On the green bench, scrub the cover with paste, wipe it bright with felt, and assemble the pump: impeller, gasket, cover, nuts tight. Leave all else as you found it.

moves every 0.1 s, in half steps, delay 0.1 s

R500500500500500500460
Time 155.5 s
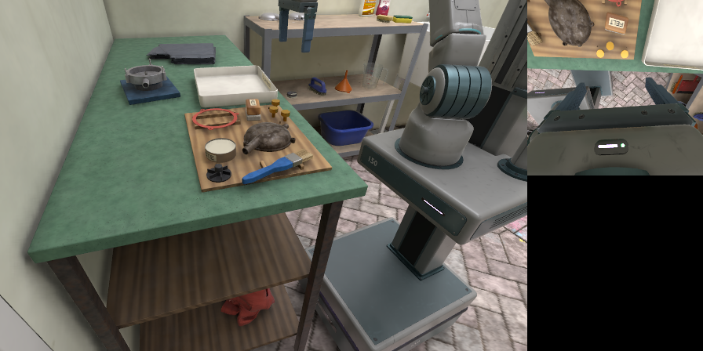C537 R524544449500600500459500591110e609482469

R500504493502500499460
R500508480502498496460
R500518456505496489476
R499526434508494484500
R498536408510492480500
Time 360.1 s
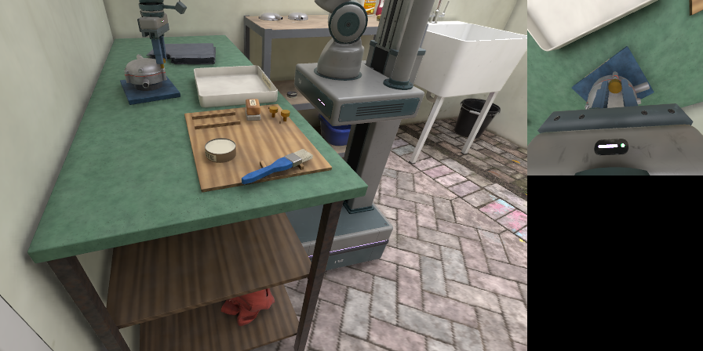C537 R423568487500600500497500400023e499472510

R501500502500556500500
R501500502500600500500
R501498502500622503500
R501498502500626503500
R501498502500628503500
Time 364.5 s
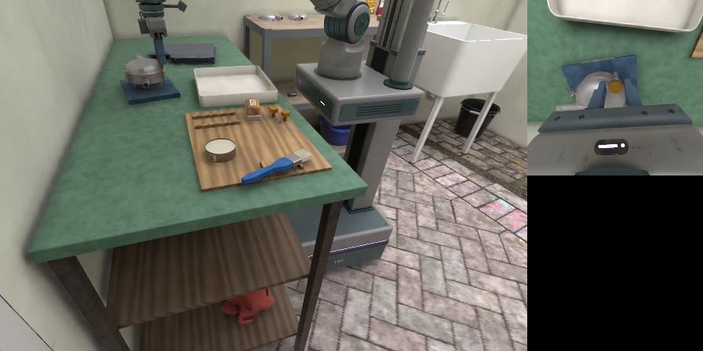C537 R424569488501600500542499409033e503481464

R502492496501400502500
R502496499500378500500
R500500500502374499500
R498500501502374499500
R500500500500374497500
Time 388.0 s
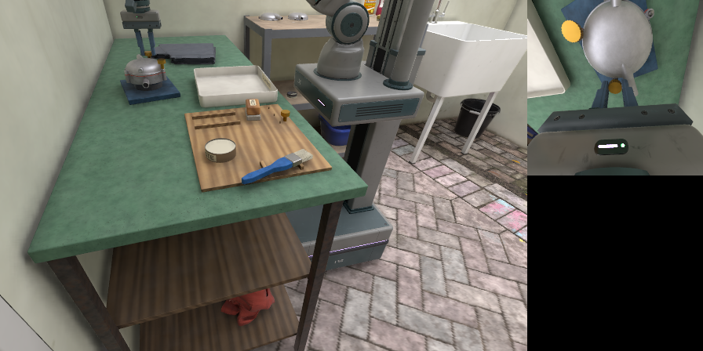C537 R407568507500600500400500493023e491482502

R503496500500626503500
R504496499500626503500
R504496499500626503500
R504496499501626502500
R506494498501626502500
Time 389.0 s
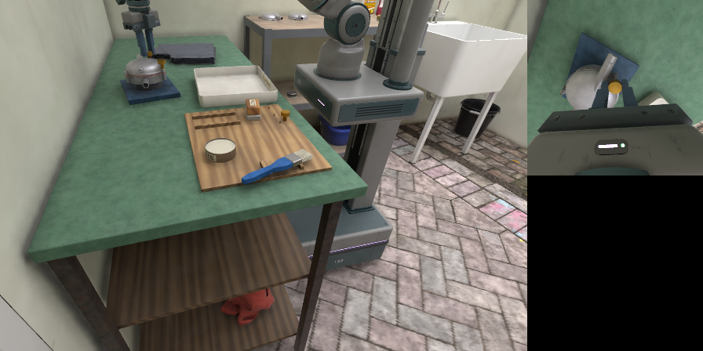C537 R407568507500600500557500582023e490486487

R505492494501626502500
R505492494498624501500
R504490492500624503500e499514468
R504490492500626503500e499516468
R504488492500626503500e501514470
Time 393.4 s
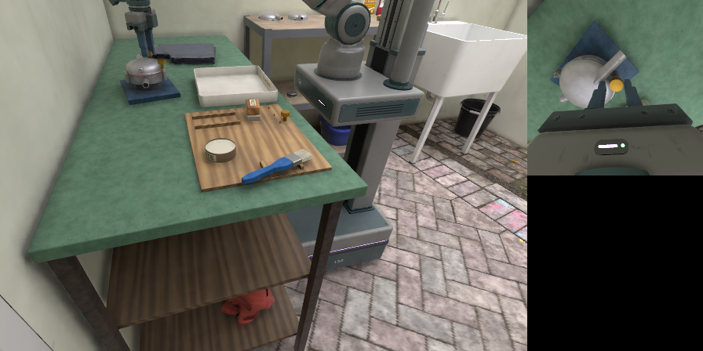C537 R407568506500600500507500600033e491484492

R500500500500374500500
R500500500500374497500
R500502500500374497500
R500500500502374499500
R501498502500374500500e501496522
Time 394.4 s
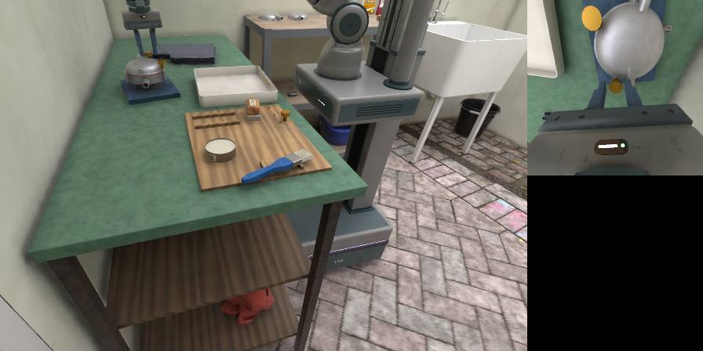C537 R407568507501600500417501444033e491482506

R501500502499380498467
R500500500500420500500
R500500500500466500500
hold
R500500500501506502500
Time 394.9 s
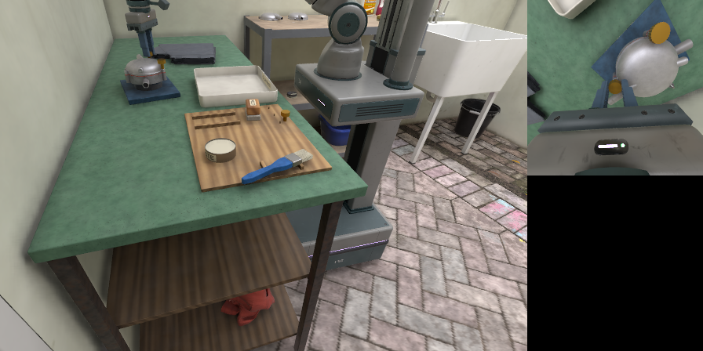C537 R407568507501600500484500401023e491483512

R500500500501546502500
R500498500501592502500
R500498500501618502500
R500498500500624503500
R500498500500626503500
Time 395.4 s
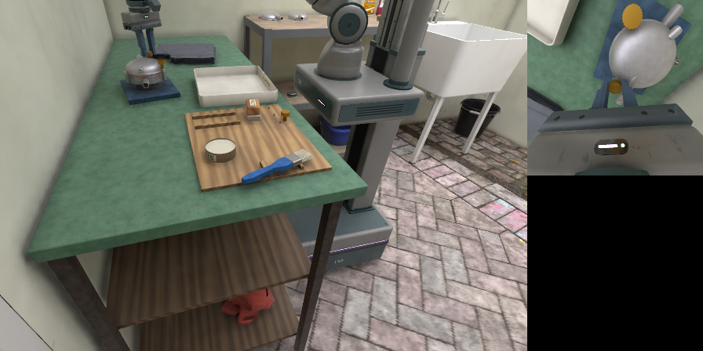C537 R407568507501600500436500423023e491483509

R501498502501628502500
R502498503502626503500e503496463
R502496503502626503500
R504496502502626503500
R504496502502626503500
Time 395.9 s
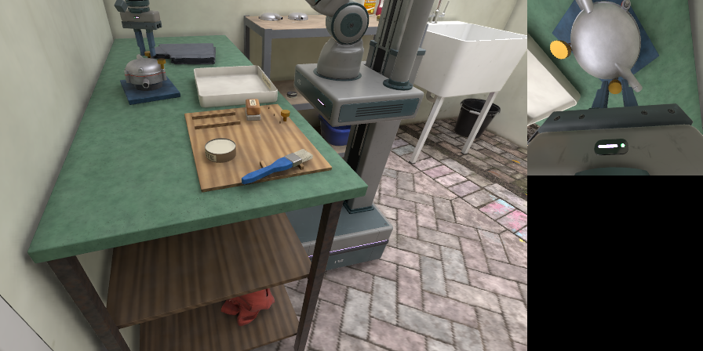C537 R407568506501600499403501524023e490483501

R504496502502626503500
R506496501502626503500
R506496501502626503500
R506496498504626502500
R506496498503626500500e502504459
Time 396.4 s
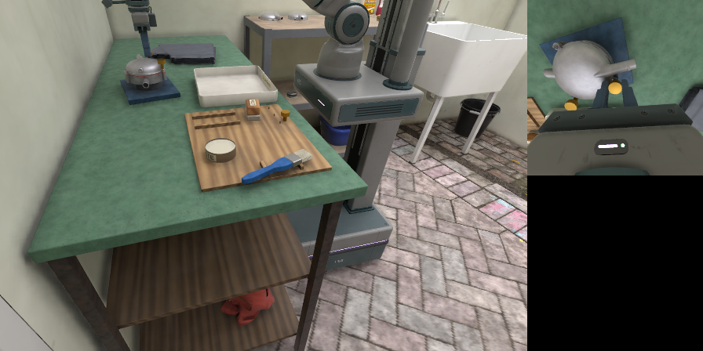C537 R406568507500600498480502598023e490484495

R508494497503626500500
R506494495503626500500
R506494495503626500500
R507494493501624502500
R507494493501624502500
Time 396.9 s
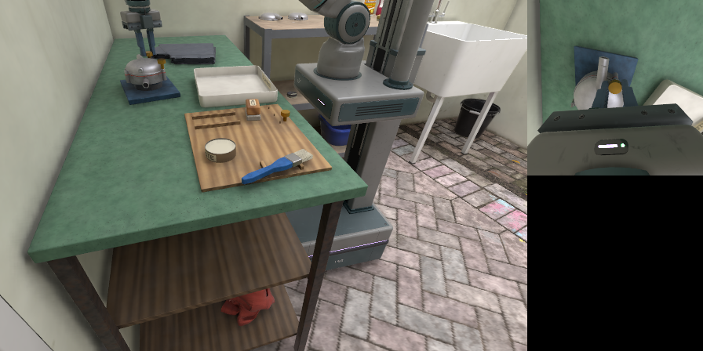C537 R407568508500600499580501560023e490486487

R506494491500626500500
R503494490498626501500e498518467
R503494490500626503500
R503494490500624503500
R502494489500624503500
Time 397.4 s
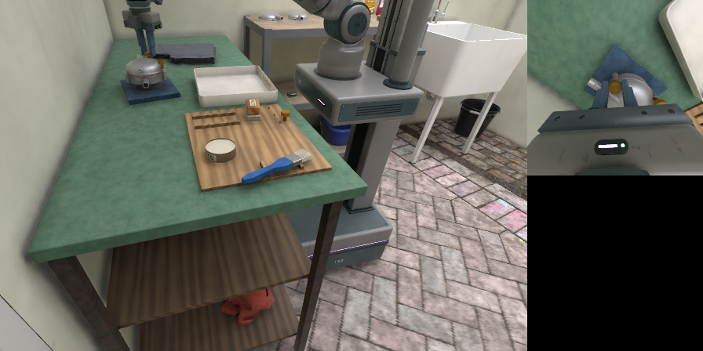C537 R407569508501600500589500455023e489490480

R500492490500620503500
R500492490500580503500
R499492491501534504500
hold
R500492493
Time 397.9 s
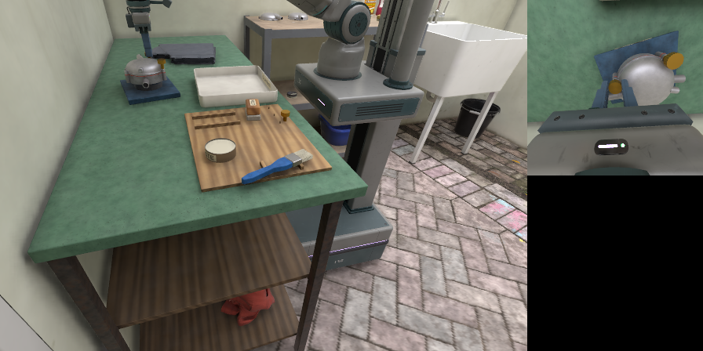C537 R408569508501600500529499404023e488494476

hold
R502498499500500500500
hold
hold
hold
R502500499500500500500 B500500500
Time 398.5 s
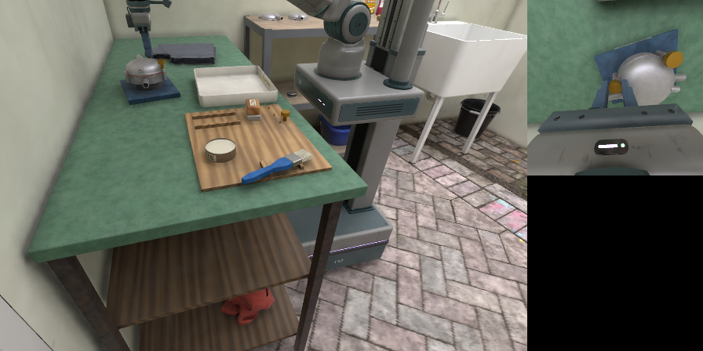C537 R408569508501600500527499404023e488494477

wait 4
R502500499500498500510
hold
hold
R500500500
R499498498501472502500
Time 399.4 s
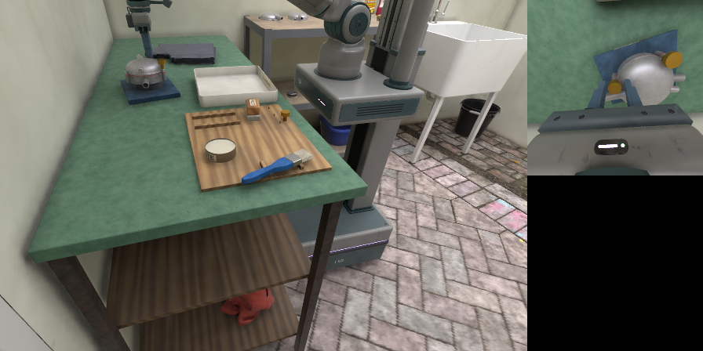C537 R408569508501600500528499404033e488494477

R499496496501426502500
R499494496501392502500
R499496498500378500500
R500500500500376497500
R500500500500374497500
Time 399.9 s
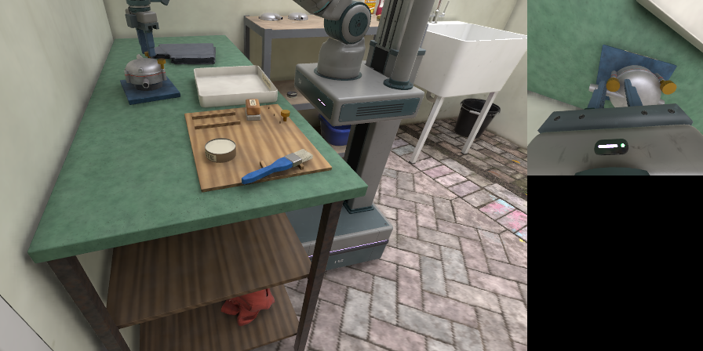C537 R407568507500600500581500441033e490490479

R500500500502374499500e502486520
R500498503500374500500
R501500502500374497500
R501500502500374497500
R500500500502374499500
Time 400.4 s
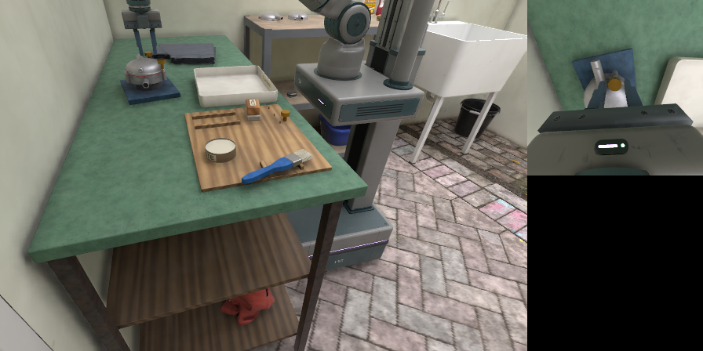C537 R407568507500600500588500547033e490486486

R500500500500376500500
R500500500500376497500
R501502502500374497500
R500500500500374497500e499496523
R501498502500374500500
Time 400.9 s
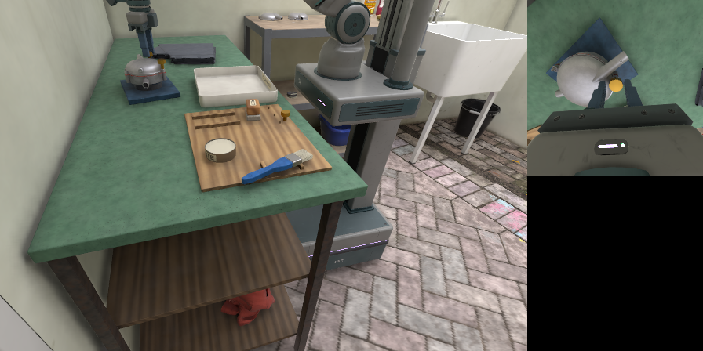C537 R407568507500600500496500600033e491483494

R500500500500374500500
R501500502502374499500
R500502500500374497500
R500500500500374497500
R500502500502376499500
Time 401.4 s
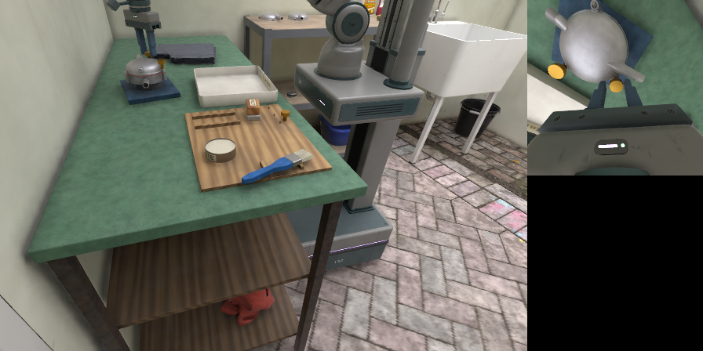C537 R407568507500600500408500539033e491482501

R500500500500376500500
R500500500499374498500
R500500503500374497500
R501502502502374499500
R500500500500374500500e501502522
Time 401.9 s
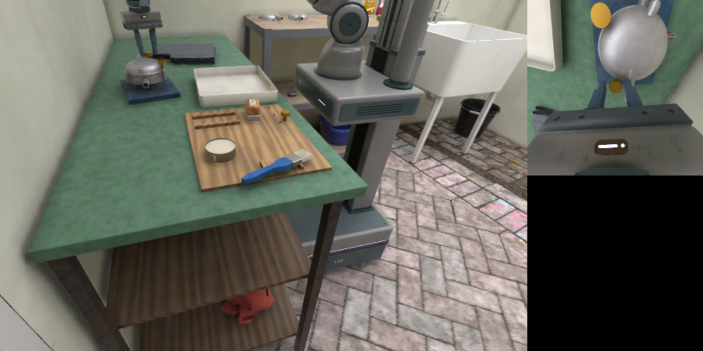C537 R407568507501600500424500435033e491482509

R500500500499398498467
R500500500499444498500
R500500500500482500500
hold
R500500500500524500500
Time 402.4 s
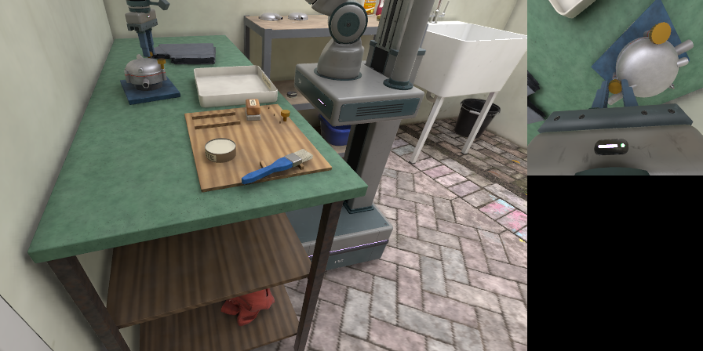C537 R407568507500600500484500401023e491483512

R500500500500570500500
R500500500500608503500
R500498500500624503500
R500498500500626503500
R500498500500626503500
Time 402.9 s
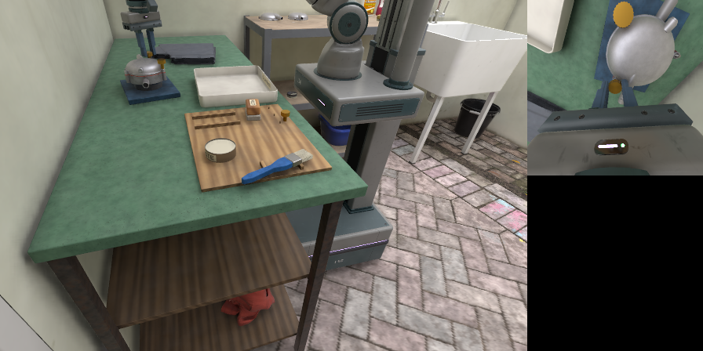C537 R407568507501600500428501431023e491483508

R501498502500626503500
R503498500501626504500
R503498500501626504500
R503498500502626503500
R504496502502626503500
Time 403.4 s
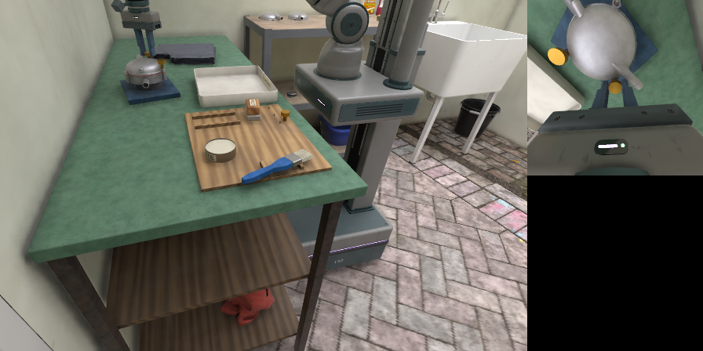C537 R407568507501600499406501535023e490483502

R506496501502626503500e504496460
R506496501502626503500
R507496500502626503500
R506496498502626503500
R506496498503626500500
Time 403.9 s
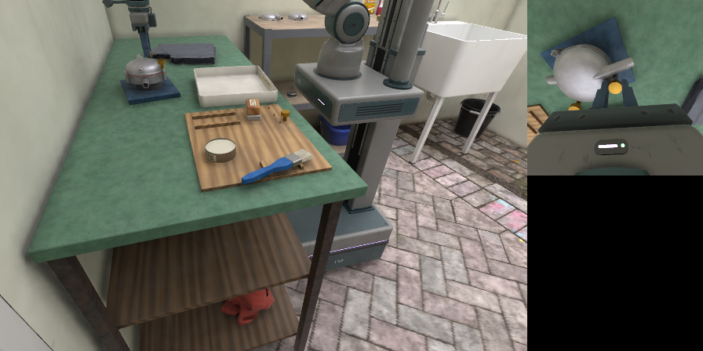C537 R407568507500600498491502600023e490484494

R508496497503626500500
R506494495500626500500
R506494495500626500500
R505494494500624500500e499514464
R504494492500624500500e499516464
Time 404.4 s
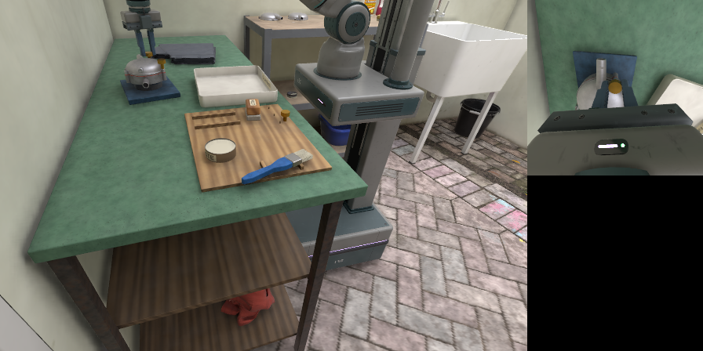C537 R407569508500600500586500551023e490486487

R504494492500626500500e499516468
R503494490500626503500e501514470
R503494490500626503500
R503494490500624503500
R501494492500624503500
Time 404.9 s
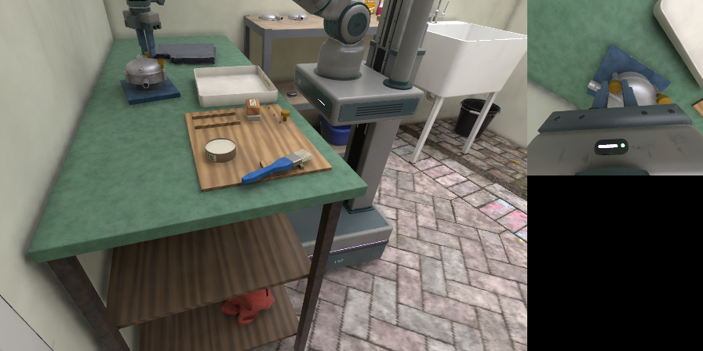C537 R407569508501600500584499445023e489491480

R500494490501602504500
R500494493501558504500
hold
hold
hold
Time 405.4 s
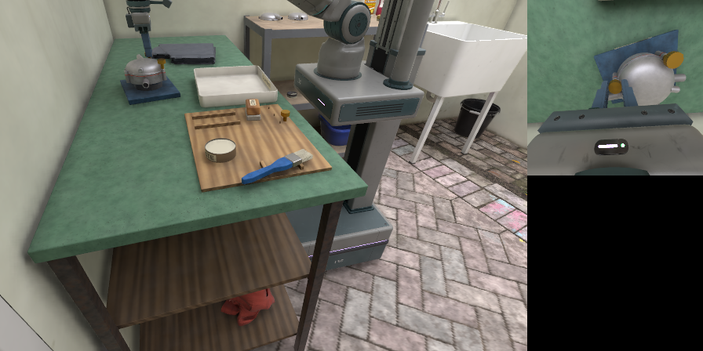C537 R407569508501600500528499404023e488493477

R502498499500500500500
hold
hold
hold
R500500500500500500500
hold
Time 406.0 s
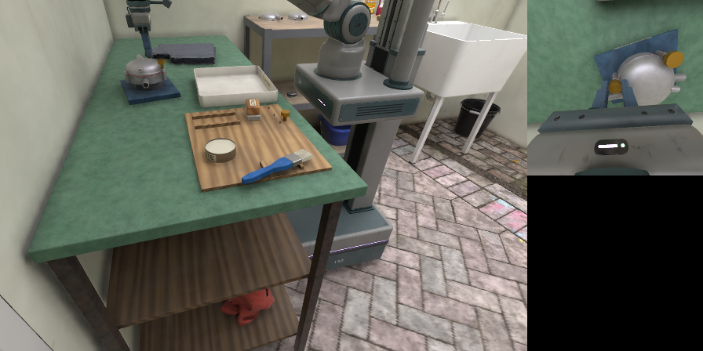C537 R407569508501600500527499404023e488493477

hold
hold
R500500500500500500510
hold
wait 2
R500498500501490502500
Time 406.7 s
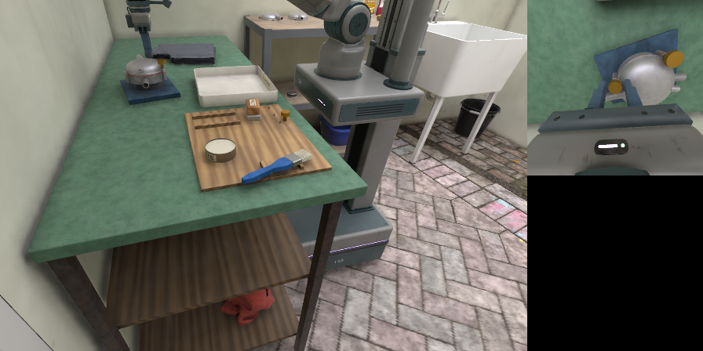C537 R407569508501600500527499404033e488494477

R500496497501450502500
R501494494501406502500
R499496496500382500500
R499498498502376499500
R500500500502376499500
